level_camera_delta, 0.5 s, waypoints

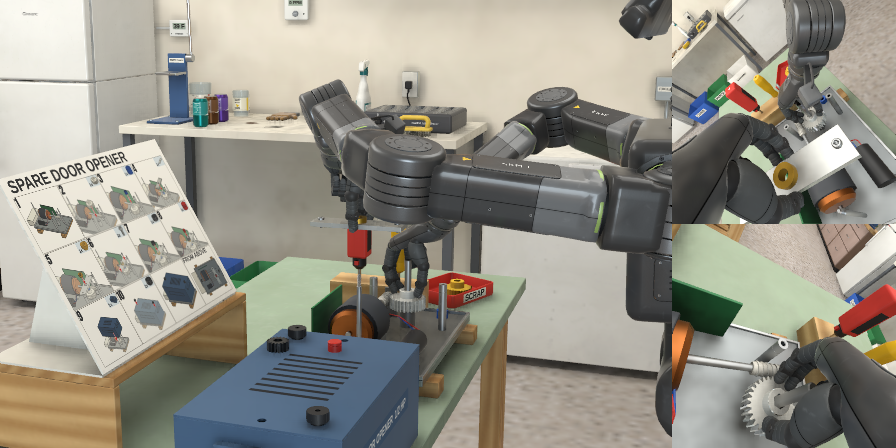R 129 515 1751, 0 100 0, -70 0 72, 36, tips 16 20 124, 24 72 126, 6 71 125, -10 43 57, -22 42 52. L 37 353 1586, 0 100 0, -34 0 -94, 34, tips 14 -22 124, 24 -71 125, 6 -71 125, -10 -43 56, -22 -42 51. Base. Camera 630, 0 22 98, 100 0 0

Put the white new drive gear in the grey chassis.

R521411509500499500493t500509498i500499499m500498499r500497506l502498505 L500499500500500500485t503466488i498517495m499518493r500501500l501501501 B500500500
